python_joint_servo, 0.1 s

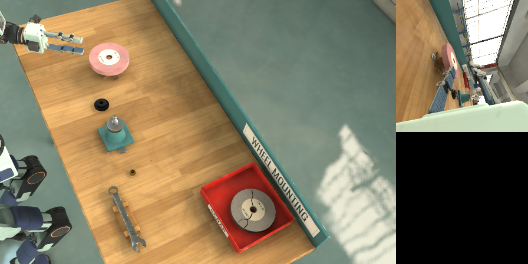R joints -57 49 5 108 -83 96 68, 469 236 102, 79 -62 -2, 1 -2 100, 43. Torso joints 283. Camera 108 -882 1324, 38 40 -83, 84 -53 13
arm.servo_j([-1.003, 0.863, 0.095, 1.882, -1.445, 1.679, 1.189])
arm.gripper.move(0.043)
torso.move(0.283)

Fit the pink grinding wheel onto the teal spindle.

arm.servo_j([-0.988, 0.935, 0.102, 1.861, -1.462, 1.674, 1.241])
